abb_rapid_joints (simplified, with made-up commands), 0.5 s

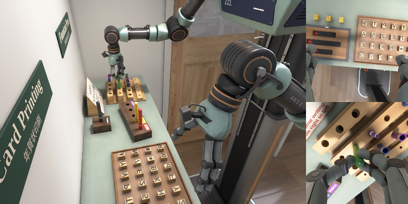R joints 11 30 79 24 -94 129, 457 -464 126, -5 -9 -99, -70 -71 10, 3, tips 0 -11 144, 12 9 146, -12 9 146. L joints -11 15 137 13 -103 101, 402 265 268, 37 0 -93, 0 -100 0, 126, tips 0 75 145, 12 -74 147, -12 -74 147. Torso joints 914. Base. Camera 567 527 625, -25 -79 -56, -95 30 0
T_ROB_R: MoveAbsJ [11.2,30.0,79.0,24.0,-93.8,128.5], v10, fine, tool0;
T_ROB_R: g_MoveTo 2.6;
T_ROB_R: Set_thumb [0.0,-10.8,144.3];
T_ROB_R: Set_index [11.5,9.2,145.9];
T_ROB_R: Set_middle [-11.5,8.7,146.0];
T_ROB_L: MoveAbsJ [-11.0,14.6,136.7,12.7,-102.6,100.8], v10, fine, tool0;
T_ROB_L: g_MoveTo 126.1;
T_ROB_L: Set_thumb [0.0,75.1,145.4];
T_ROB_L: Set_index [11.5,-74.1,146.5];
T_ROB_L: Set_middle [-11.5,-74.1,146.5];
Set_torso [914.3];
Set_base [0.0,0.0,0.0];

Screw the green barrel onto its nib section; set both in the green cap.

T_ROB_R: MoveAbsJ [4.7,33.8,85.2,29.7,-86.7,62.3], v60, fine, tool0;
T_ROB_R: g_MoveTo 0.0;
T_ROB_R: Set_thumb [0.0,6.0,136.2];
T_ROB_R: Set_index [11.5,-5.3,139.3];
T_ROB_R: Set_middle [-11.5,-4.8,140.1];
T_ROB_L: MoveAbsJ [-11.0,14.6,136.6,12.7,-102.6,100.8], v10, fine, tool0;
